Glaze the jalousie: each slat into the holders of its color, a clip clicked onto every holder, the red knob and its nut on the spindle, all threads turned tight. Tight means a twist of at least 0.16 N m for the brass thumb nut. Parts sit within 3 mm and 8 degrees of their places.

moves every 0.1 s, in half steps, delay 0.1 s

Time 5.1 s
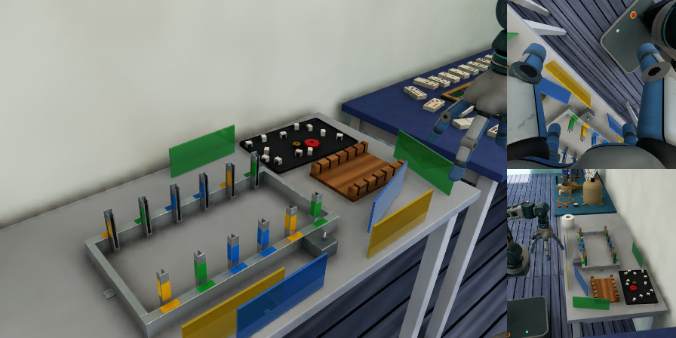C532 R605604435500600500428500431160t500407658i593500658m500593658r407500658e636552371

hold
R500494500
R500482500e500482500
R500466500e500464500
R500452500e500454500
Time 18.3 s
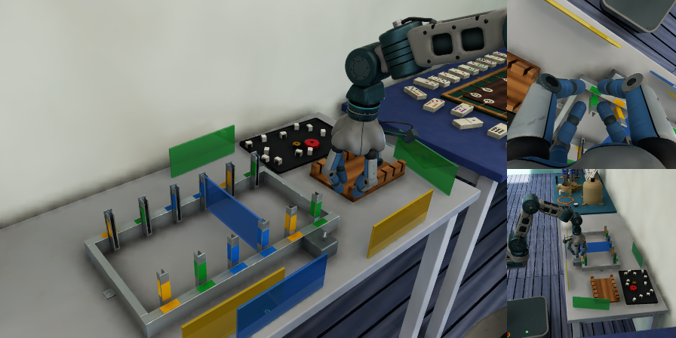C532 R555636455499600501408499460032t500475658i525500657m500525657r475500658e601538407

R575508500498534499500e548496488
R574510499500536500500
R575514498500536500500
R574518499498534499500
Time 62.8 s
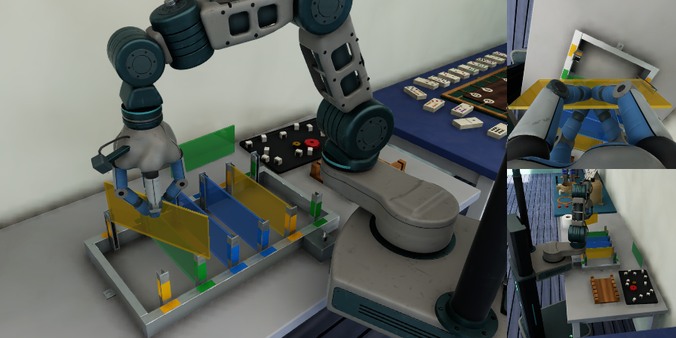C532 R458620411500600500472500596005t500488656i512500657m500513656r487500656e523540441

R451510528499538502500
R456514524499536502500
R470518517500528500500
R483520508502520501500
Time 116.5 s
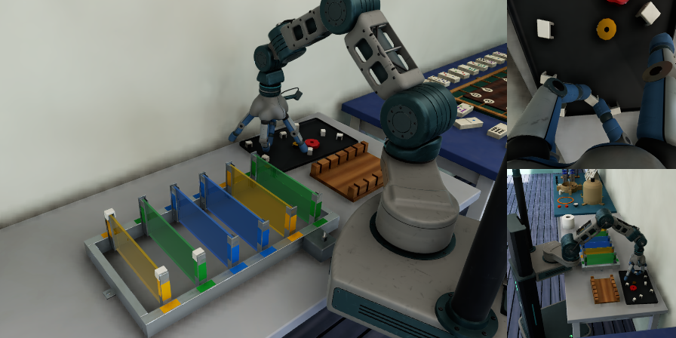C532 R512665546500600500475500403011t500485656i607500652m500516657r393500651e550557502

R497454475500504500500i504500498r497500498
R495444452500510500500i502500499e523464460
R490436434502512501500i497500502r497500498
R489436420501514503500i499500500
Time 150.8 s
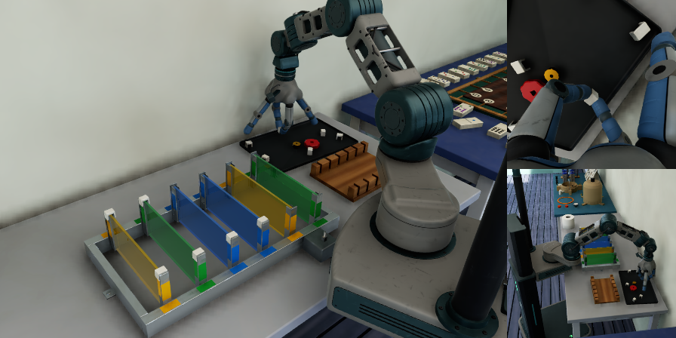C532 R522660565500600501466499594009t500486657i609500650m500514657r391500650e554560510

R459514427i494500503r499500499
R469526445i494500503r497500498
R483534470i494500503
R495532490r500500499
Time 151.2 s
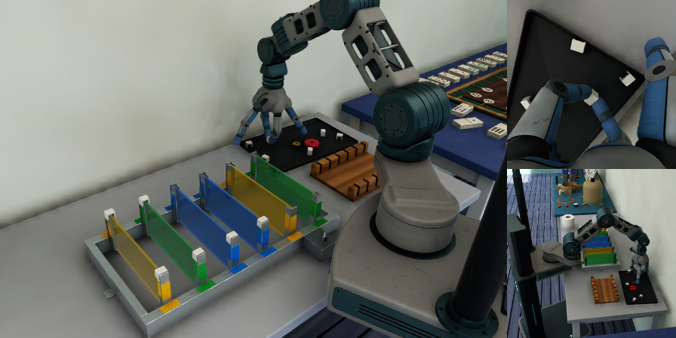C532 R514662551500600501466499594009t500486657i601500654m500514657r393500651e550556503

R498520499
Rr503500501
R500500500r507500504
hold
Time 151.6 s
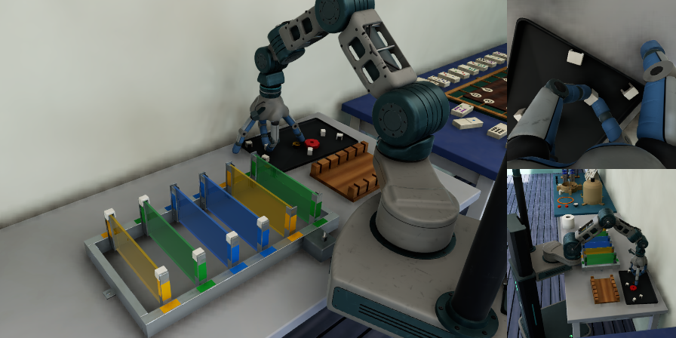C532 R513667549500600500466500594009t500486657i598500656m500514657r393500651e548557504

Rr508500504
hold
hold
hold
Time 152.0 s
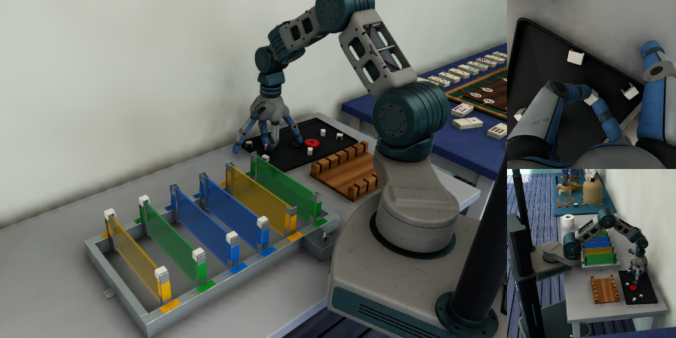C532 R513667549500600500466500594009t500486657i598500656m500514657r401500655e548557504

hold
Rt500506497m500491495
R500502500t500502499m500497499
Rt500499500m500501500
Rt500497500m500503500
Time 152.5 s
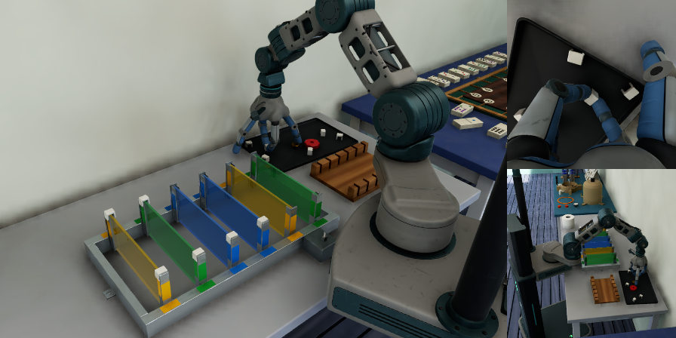C532 R513667549500600500466500594010t500486657i598500656m500515657r403500656e548557504

R500498500t500495500m500505500
R500492500t500489500i513500493m500511500r487500493
R500474500i515500491m500509500r482500489
R500460500t500494500i515500491r480500488
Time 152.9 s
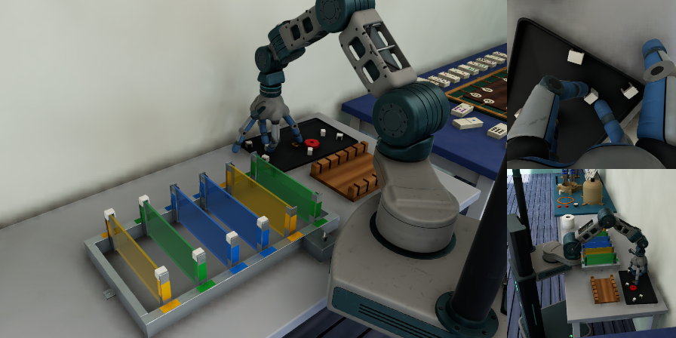C532 R513666549500600500466500594026t500477657i603500653m500522657r397500653e548557504

R500468500i514500490r485500489
Rt500500501i511500492r490500492
Ri509500492r494500495
hold
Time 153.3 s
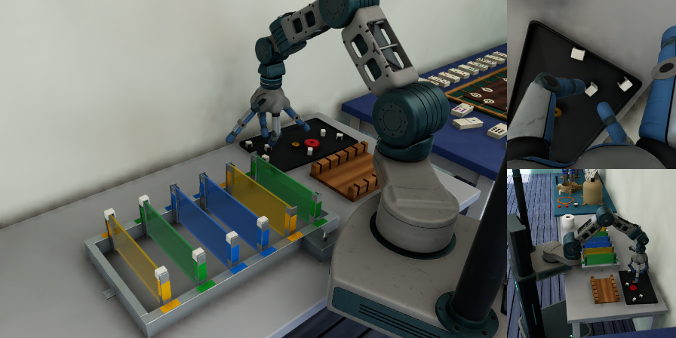C532 R513661550500600500466500594033t500474657i620500642m500526657r379500641e549554502

Ri503500497r498500498
R500500500500490500500
R500500500500478500500t500501499e509506501
R500498500500470500500t500505498i499500501m500495498r501500500
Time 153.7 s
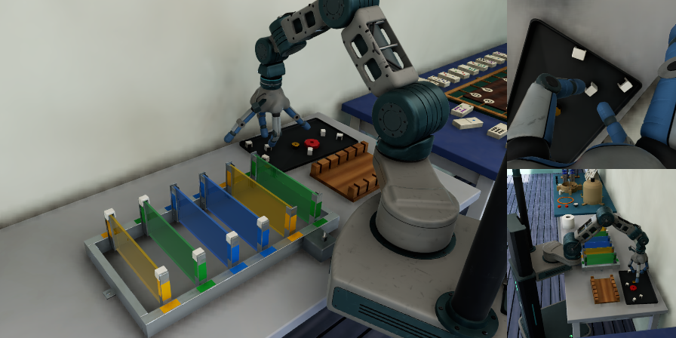C532 R513661550500600500461500592033t500474658i624500638m500526657r376500639e549554502

R501498498500466500500t500502500i501500500m500498501r500500499
R498498499500462500500t500505498i498500502m500493497r501500501
R500498500500462500500t500510496i495500505m500485494r504500503
R502498501500464500500t500498501i501500500m500501501r499500500
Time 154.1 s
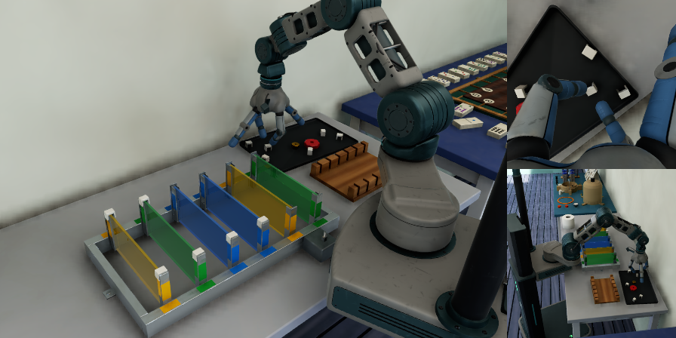C532 R513660549500600500438500579023t500479656i623500639m500521656r377500639e551555502

R500498500500464500500
R498498499500464500500t500493503
R500498500500464500500
R500500500500464500500
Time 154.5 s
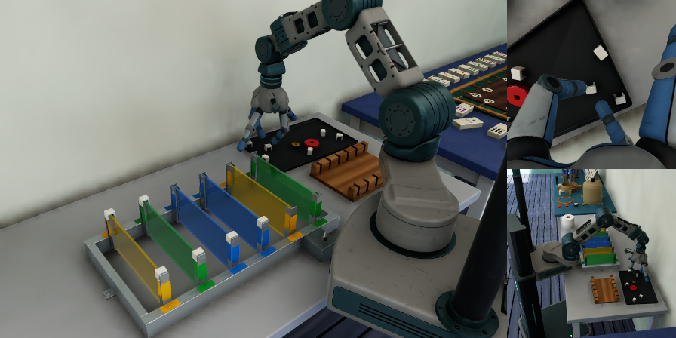C532 R513660549500600500420500560028t500476657i624500638m500523657r376500638e551555502

R500500500500464500500
R500500500500464500500
R500500500500462500500
R500500500500462500500
